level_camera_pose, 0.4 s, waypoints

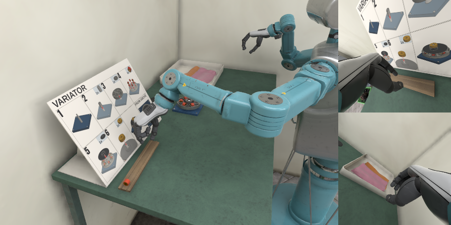R 429 361 1303, -29 94 19, -79 -35 51, 24, tips 15 27 124, 21 66 125, 4 66 125. L -77 487 660, 0 100 4, 88 -2 47, 12, tips 15 -28 124, 15 -66 126, 7 -43 74. Base. Camera 565, 0 50 86, 100 0 0
R607590576471594519421465551024t500500500i500500500m500500500 L481622415500600504588498547012t500500500i500500500m500500500 B500500500

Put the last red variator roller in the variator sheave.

Rm500499500 L474624397498600505556497583012
